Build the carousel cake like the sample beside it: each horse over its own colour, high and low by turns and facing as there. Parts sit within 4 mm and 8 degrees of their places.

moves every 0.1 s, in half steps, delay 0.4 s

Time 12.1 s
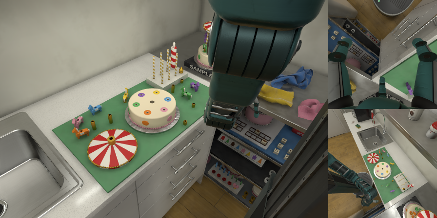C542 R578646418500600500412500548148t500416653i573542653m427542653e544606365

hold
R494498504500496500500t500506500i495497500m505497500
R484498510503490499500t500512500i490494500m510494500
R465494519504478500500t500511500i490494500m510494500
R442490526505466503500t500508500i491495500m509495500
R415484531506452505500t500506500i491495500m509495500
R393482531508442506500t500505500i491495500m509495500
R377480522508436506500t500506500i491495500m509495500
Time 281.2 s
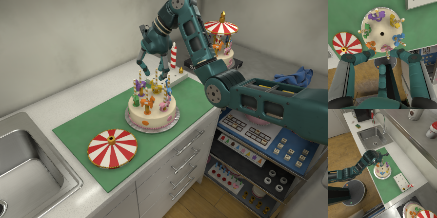C542 R498602416499600508600501501043t500470653i526515653m474515653e545587369

R584514591508554506500
R584514591508552506500
R584514591507552508500
R584512591508552509500
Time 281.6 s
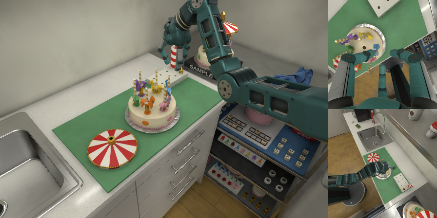C542 R516604435499599512593505465043t500470653i526515653m474515653e555588375

R582512590508552509500
R574510583508542506500
R565508573505530504500
R550506557503516502500
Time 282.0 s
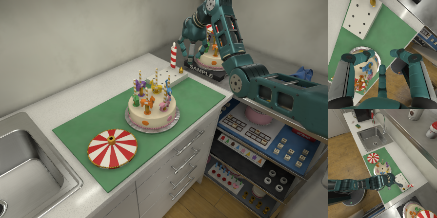C542 R533607454499599516574511433043t500470653i526515653m474515653e564587379

R535504537
R516502518
hold
hold
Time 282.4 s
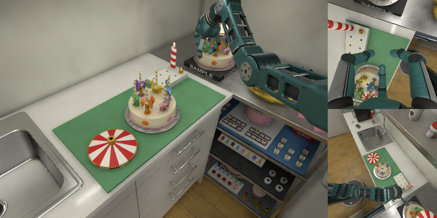C542 R548609470500598519552516417043t500470653i526515653m474515653e571581384

R498500499
R500500500
hold
B503500500
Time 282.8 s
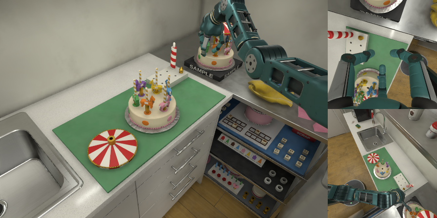C542 R551609474500598520552517416043t500470653i526515653m474515653e574576386

B514500500
B529500500
B543500499
B554500499
B561500499
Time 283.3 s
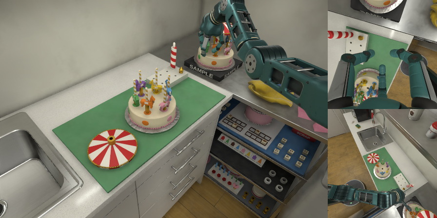C542 R551609474500598520552517416043t500470653i526515653m474515653e574576386

R498502503500502500500 B564500499
B560500499
B553500499
B542500499
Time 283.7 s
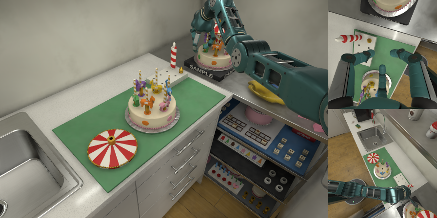C542 R543609482500598521552518416043t500470653i526515653m474515653e563576397

B529500499
R504496495 B514500500
hold
hold
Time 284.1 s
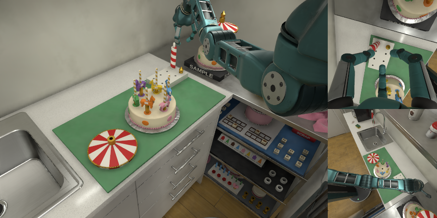C542 R523610503500598520551517416043t500470653i526515653m474515653e546576414

hold
hold
hold
hold
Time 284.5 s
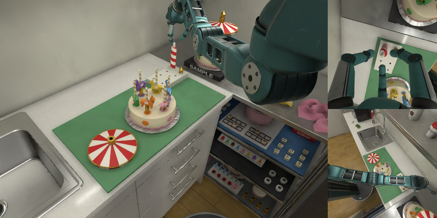C542 R517610508500598520551517416043t500470653i526515653m474515653e540576420

hold
hold
R500508497
R497522500
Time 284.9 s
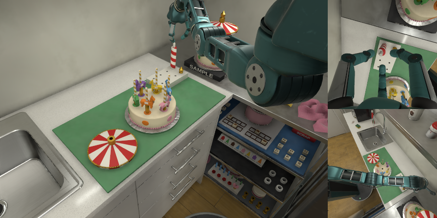C542 R518609507500598521551518416043t500470653i526515653m474515653e540576419

R493536502
R493540502500498500500
R494532501
R497518500
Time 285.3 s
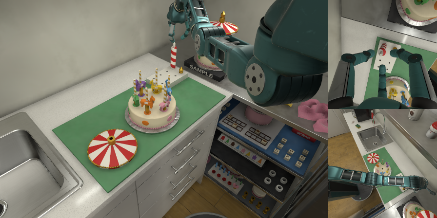C542 R518610507500598521551518416043t500470653i526515653m474515653e540576419

R498506499
hold
hold
hold
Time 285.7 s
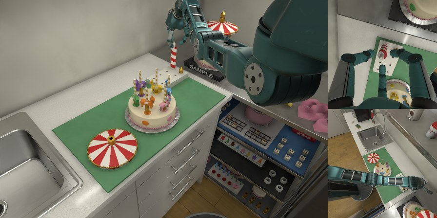C542 R517617508500598520551518416043t500470653i526515653m474515653e540579418

R500508500
R497516500
R496532499
R496542499
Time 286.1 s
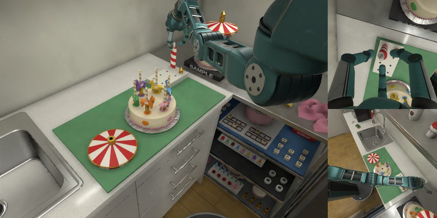C542 R517618508500598520551518416043t500470653i526515653m474515653e540580418

R497546498
R498536499t500504500i497498500m503498500
R500524500t500506500i495497500m505497500
R502514501t500506500m505497500
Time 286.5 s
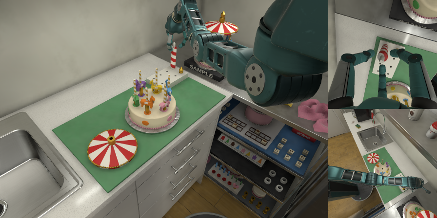C542 R516622508500598520551518416043t500470653i526515653m474515653e540581418

Rt500506500i495497500m505497500
R500500500t500506500i495497500m505497500
Rt500506500i495497500m505497500
Rt500501499i499499499m506497499
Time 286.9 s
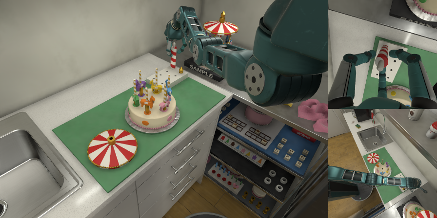C542 R516629508500598520551518416035t500475653i523513653m477513653e540584417

Rt500504498i496498498m504498498
Rt500507497i492495496m507496496
R500498500t500509497i490494496m508495496
R500488500t500512494i484491492m514492492
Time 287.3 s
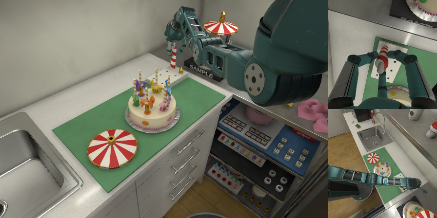C542 R516629508500598521551518416025t500480654i519511653m482510654e540584417

R500474500t500516493i480488489m519489489
R500460500
R500452500t500515493m519489489
R500440500t500516492i479488488m521488488
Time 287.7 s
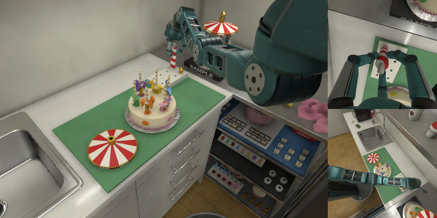C542 R516629508500598520551518416023t500481653i518511653m483510653e540584417

R500432500t500517491i478487487m522488487
R501434498
R500444500
R500468500
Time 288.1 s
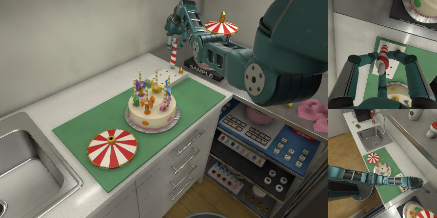C542 R516623508500598521551518416022t500482652i518510652m483510652e540582418

hold
hold
hold
B496500500
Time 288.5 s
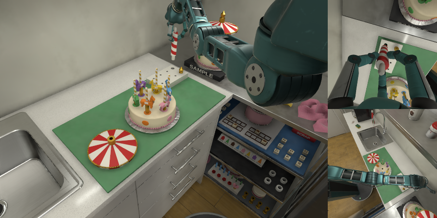C542 R516609508500598521551518416022t500482652i518510652m483510652e539575419

B485500500
B469500500
B454500500
B444500500
B441500500
